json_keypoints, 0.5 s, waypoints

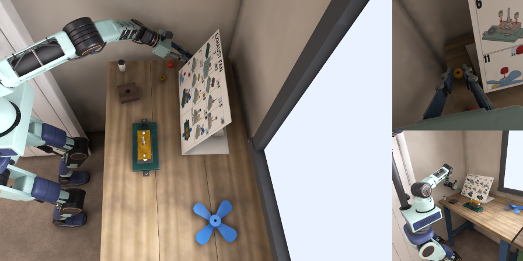R 720 370 42, 82 -6 -57, -7 -100 0, 26. Base. Camera 568 -545 1058, 12 46 -88, 99 -11 8
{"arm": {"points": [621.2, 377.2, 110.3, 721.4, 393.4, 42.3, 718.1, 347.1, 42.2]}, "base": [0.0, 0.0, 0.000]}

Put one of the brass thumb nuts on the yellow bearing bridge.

{"arm": {"points": [538.7, 361.8, 175.0, 638.4, 370.4, 106.8, 636.0, 338.5, 106.8]}, "base": [0.0, 0.3, 0.000]}
